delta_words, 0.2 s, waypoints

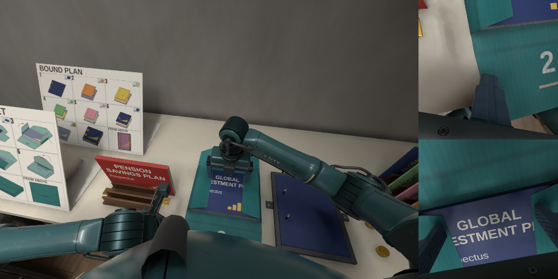R 62 523 338, 0 100 2, 99 0 -17, 110. L -76 513 165, 32 90 30, 84 -13 -52, 0. Base. Head -10 46. Camera 552, 0 72 70, 100 0 0

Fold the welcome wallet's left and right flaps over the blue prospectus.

R right 2 down 2 near 9 tipnear 1 cw 1 open 1 L left 6 down 4 near 5 tipaway 0 open 1 B499500500
